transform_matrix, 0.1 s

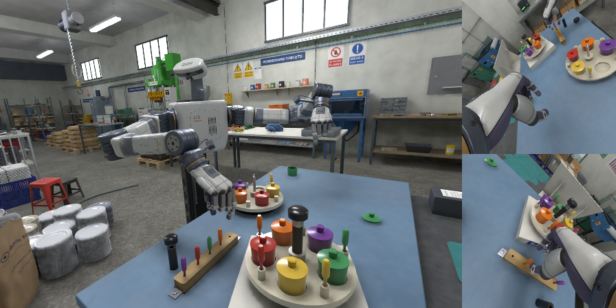R 705 -197 120, 0 0 -100, 86 50 0, 21, tips 15 22 124, 15 71 125, 7 43 74, -10 40 66, -22 39 59. L 581 299 239, 1 0 -100, -64 77 0, 20, tips 15 -22 124, 15 -72 125, 6 -43 74, -10 -40 66, -21 -39 60. Base. Camera 1217 -420 416, -87 44 -23, 47 88 -5
right matrix: -0.503 0.864 -0.001 0.705 0.864 0.503 -0.004 -0.197 -0.003 -0.003 -1.000 0.120; gripper: 0.021; thumb: 0.015 0.022 0.124; index: 0.015 0.071 0.125; middle: 0.007 0.043 0.074; ring: -0.010 0.040 0.066; little: -0.022 0.039 0.059
left matrix: -0.767 -0.641 0.008 0.581 -0.641 0.767 0.002 0.299 -0.008 -0.004 -1.000 0.239; gripper: 0.020; thumb: 0.015 -0.022 0.124; index: 0.015 -0.072 0.125; middle: 0.006 -0.043 0.074; ring: -0.010 -0.040 0.066; little: -0.021 -0.039 0.060
base: 0.000 0.000 0.000

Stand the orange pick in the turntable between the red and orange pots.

right matrix: -0.503 0.864 -0.001 0.709 0.864 0.503 -0.004 -0.204 -0.003 -0.003 -1.000 0.109; thumb: 0.016 0.022 0.124; index: 0.015 0.072 0.125; middle: 0.006 0.043 0.074; little: -0.021 0.039 0.059
left matrix: -0.767 -0.641 0.008 0.581 -0.641 0.767 0.002 0.299 -0.007 -0.004 -1.000 0.239; index: 0.015 -0.071 0.125; middle: 0.006 -0.043 0.075
